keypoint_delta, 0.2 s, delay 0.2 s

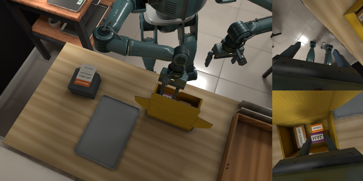R 121 914 390, -16 91 -39, -93 -1 38, 47. L 357 869 527, 0 100 0, -99 0 -12, 110. Base. Camera 1014, -2 91 41, 100 2 0

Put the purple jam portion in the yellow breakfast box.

R499561501497500501505500497 B500500500
